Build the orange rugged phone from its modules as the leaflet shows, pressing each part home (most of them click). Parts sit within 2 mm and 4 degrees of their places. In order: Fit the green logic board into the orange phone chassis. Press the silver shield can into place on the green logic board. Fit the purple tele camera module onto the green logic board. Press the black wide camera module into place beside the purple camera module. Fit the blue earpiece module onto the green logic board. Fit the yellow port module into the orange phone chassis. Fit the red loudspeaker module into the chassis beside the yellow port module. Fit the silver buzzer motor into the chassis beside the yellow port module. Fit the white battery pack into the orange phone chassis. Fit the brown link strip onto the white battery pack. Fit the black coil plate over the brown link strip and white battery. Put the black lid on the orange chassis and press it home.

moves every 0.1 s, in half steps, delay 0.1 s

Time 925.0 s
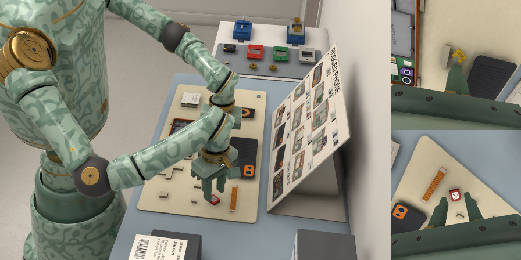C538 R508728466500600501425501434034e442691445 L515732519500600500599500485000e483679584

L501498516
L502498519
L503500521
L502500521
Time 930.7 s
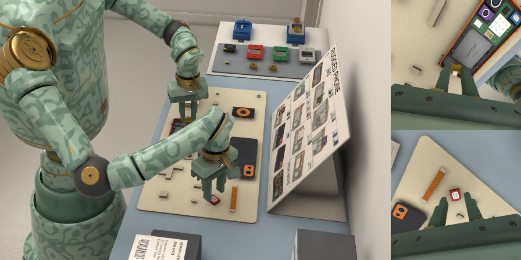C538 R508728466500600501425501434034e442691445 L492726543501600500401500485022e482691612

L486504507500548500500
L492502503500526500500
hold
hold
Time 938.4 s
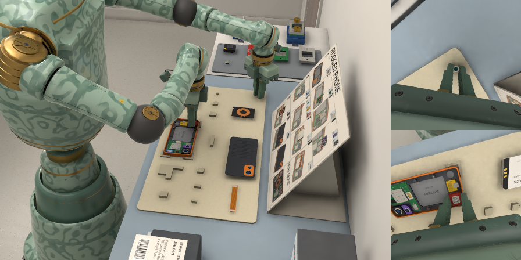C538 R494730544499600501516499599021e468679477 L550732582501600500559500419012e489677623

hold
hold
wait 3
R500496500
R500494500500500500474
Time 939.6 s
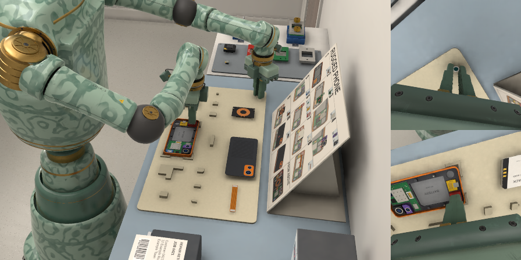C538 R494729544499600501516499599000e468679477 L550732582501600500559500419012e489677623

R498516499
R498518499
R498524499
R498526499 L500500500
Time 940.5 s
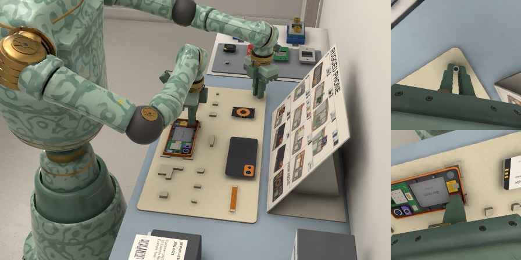C538 R494731544499600501516499599000e467680477 L549732582501600500559500419012e489677623

R505468485500488500500 L483464490500508500500
R510472465501474498500e495494473 L461474480500516500500
R519482440500458500500e486504458 L438482467500524500500
R528486420500446500500e480504447 L418486453499530502500
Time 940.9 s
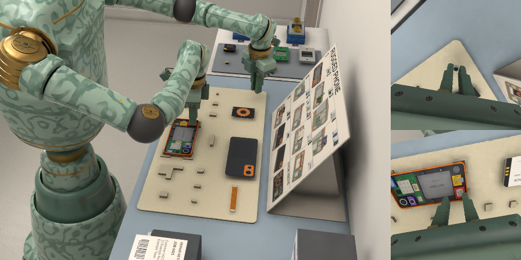C538 R496726541499600501506499600026e468677473 L546725580501600500554500416012e489675626

R534488403500442500500e475504440 L401490443499534502500
R533490394500440500500e470506440 L388492437499534502500
R535494391500440500500e469508444 L383496438501534503500
R537496391498440499500e469508453 L383500438501534503500
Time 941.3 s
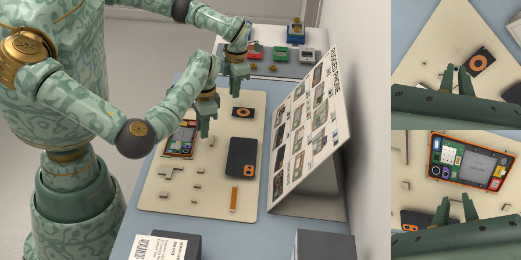C538 R503723520499600502464498593026e462679461 L525722568502600500532499405012e487678630

R537500391498440499500e470508460 L384504436501536503500
R537502391498442499500e473508468 L386506437499536502500
R538504390498442499500e477510474 L395510441499534502500
R539506392501440498500 L407514448501532503500
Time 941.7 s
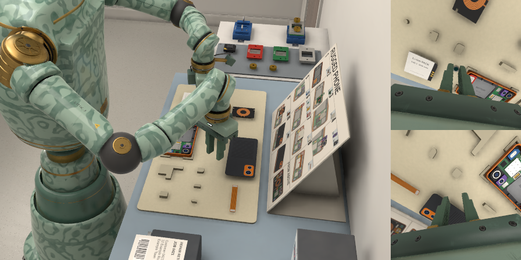C538 R511723496499600501427498568026e456680451 L501723555502600500506500400012e487680625

R536510402501440498500 L428516460501528503500
R529512412499442497500 L450516475500520500500
R523514436499452497500 L475510488498510499500
R515514458498466499500
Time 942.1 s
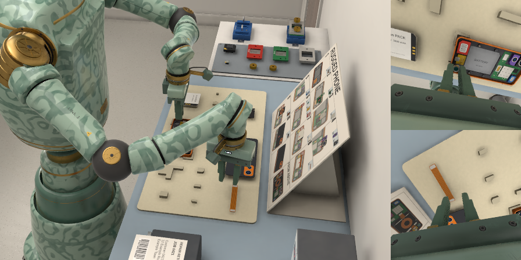C538 R519726474499600502404499530026e452682448 L485726546501600500486500401012e487683617

R508508482498482499500 L500500500499500502500
R503502497
R499500502
L497498501
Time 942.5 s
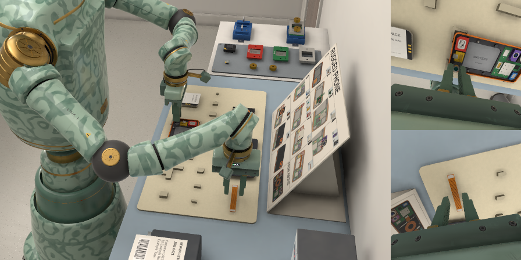C538 R521728468499600502401499514026e452683448 L484727545501600500484500401012e487684617

hold
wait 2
R501498503
hold
L500500500
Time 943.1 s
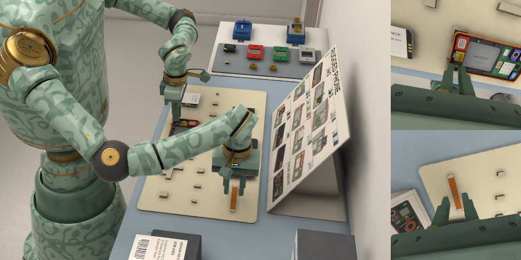C538 R521728468500600501401499514026e452683449 L484727545501600500484500401012e487684617

hold
hold
L498504499
L497510501
L497512501
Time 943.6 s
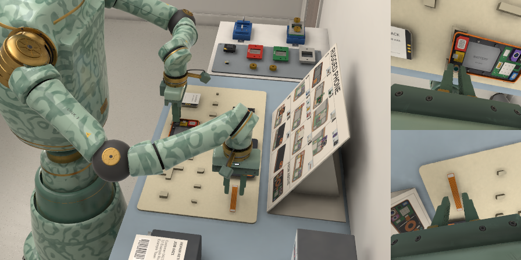C538 R521728469500600501401499514026e452683449 L484727545501600500484500401012e486684617

L500510500500500500505
L500506500
hold
hold
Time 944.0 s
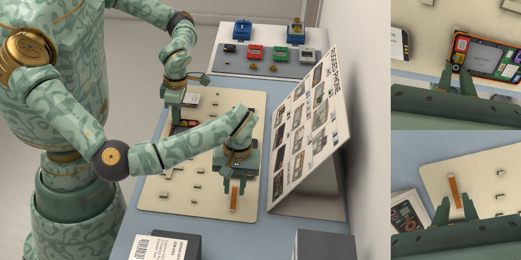C538 R521728469500600501401499514026e452683449 L484729545501600500484500401017e486686617

hold
hold
L497500501501500498483
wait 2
L500500500
L503500499
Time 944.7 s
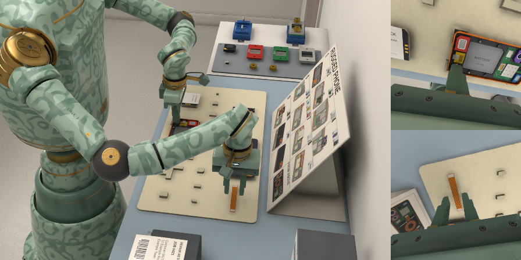C538 R521728469500600501401499514026e452683449 L484729545501600500484500401000e486686617

L505500498
L506504496
L501512498
L498512499
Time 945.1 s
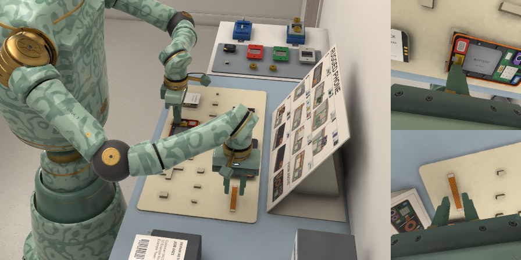C538 R521728469500600501401499514026e452683449 L485730545501600500484500401000e486686617

L497508501
hold
hold
hold
L497492501
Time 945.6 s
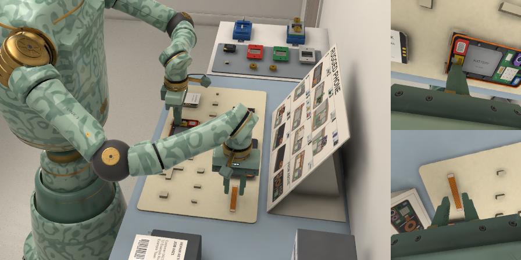C538 R521728469500600501401499514026e452683449 L485730545502600500484500401000e485687617

L498476504499500502540
L505472518500500500540
L511478538500500500540e501490536
L518486566500500500540e491496562
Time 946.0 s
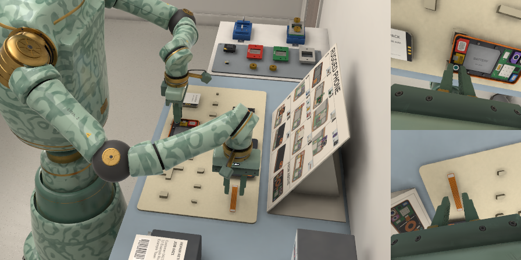C538 R521728468500600501401499514026e452683449 L485727546501600500484500401027e487684618

L523492588500500500540
L526498596
L526502591
L521506574
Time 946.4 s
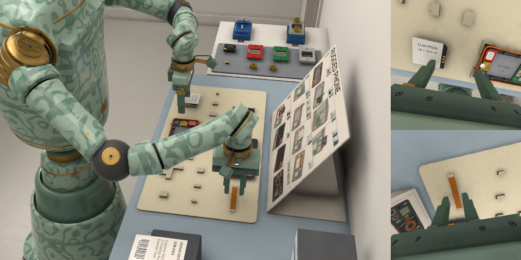C538 R521728469500600501401499514026e452683449 L490725564501600499484500401080e483682635

L514510551502500501500
L506506525
hold
hold
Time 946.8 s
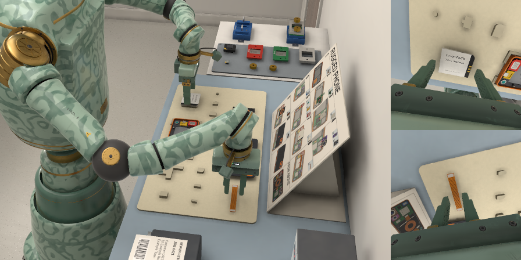C538 R521728469500600501401499514026e452683449 L494726575501600500484500401080e479682646

hold
L498508499e493514497
L496518498e490520498
L496518498
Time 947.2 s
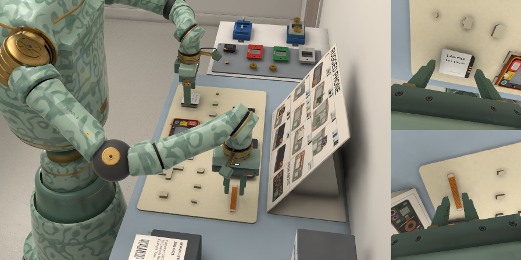C538 R521728469500600501401499514026e452682449 L494727575501600500484500401080e478683646

L498512499
hold
hold
L500498500500500500484
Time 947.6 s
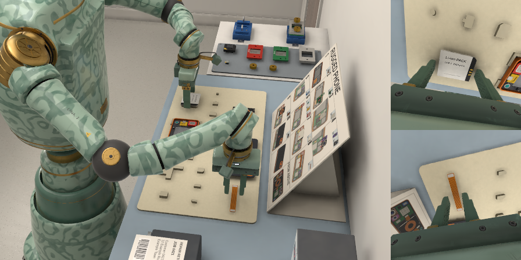C538 R521728469500600501401499514026e452683449 L493730575501600500484500401080e477685645

L500500500
hold
hold
L497500501500500500496
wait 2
L500500500
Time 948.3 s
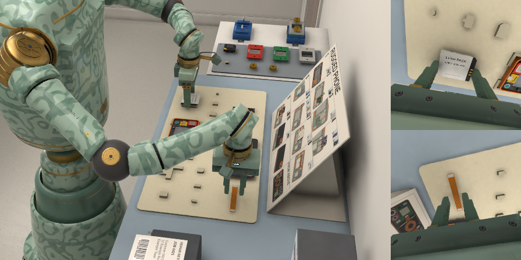C538 R521728469500600501401499514026e452683449 L493730575501600500484500401067e477685645

hold
L500498500
L500488500
L499476497
L497476483
L493480462
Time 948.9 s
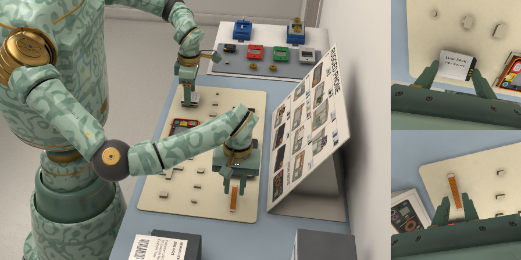C538 R521728469500600501401499514026e452683449 L493728575501600500484500401067e478683645

L490486436
L488490415
L486494397e527504402
L484498387e519508392
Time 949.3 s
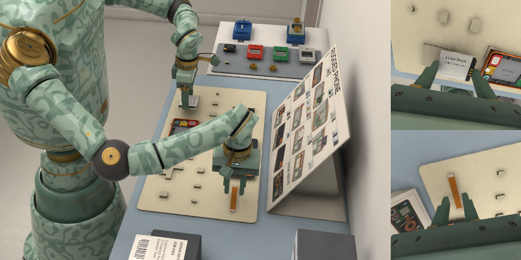C538 R521728469500600501401499514026e452683449 L492725562501600501484501401067e485681633

L485502394e510508397
L486506406
L489510429
L493510453
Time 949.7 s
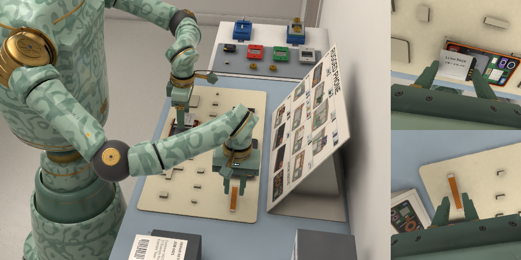C538 R521728468499600501401499514026e452683449 L488725539500600501484501401067e488683610

L496506476
hold
hold
hold
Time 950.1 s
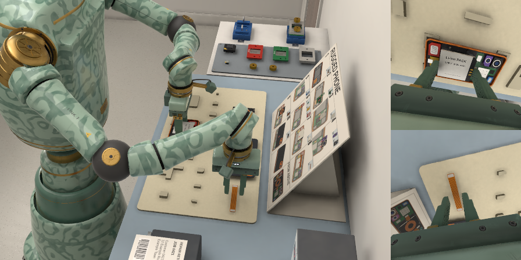C538 R521728469500600501401499514026e452683449 L488727532501600500484500401067e487683604

hold
L497504501
R500502500 L497510501
R499516502 L499512502
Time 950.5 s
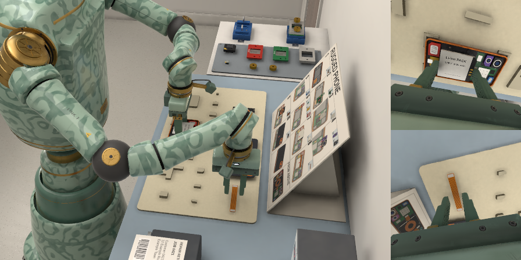C538 R521728469500600501401499514026e452683449 L487727532501600500484500401067e487684604

R501530503 L500512500
R501526503 L500510500
R499514502 L499506502
R497506501 L499502502
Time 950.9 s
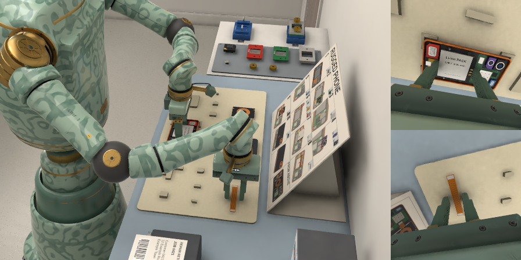C538 R521733469499600501401499514026e452685450 L487730532501600500484500401067e486686604

hold
R500498500
R500498500498500499484 L498500499498500499510
L498500499498500499505
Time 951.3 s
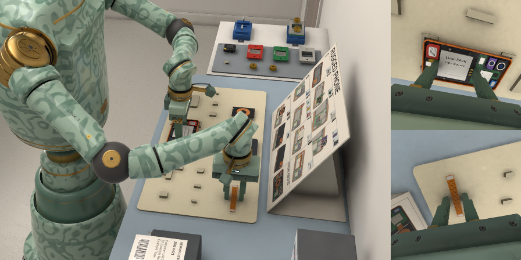C538 R521733469500600501401499514026e452685450 L487730533501600500484500401067e485686604

L499498502500500500500
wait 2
R500500500500500500497
R500500500500500500506
hold
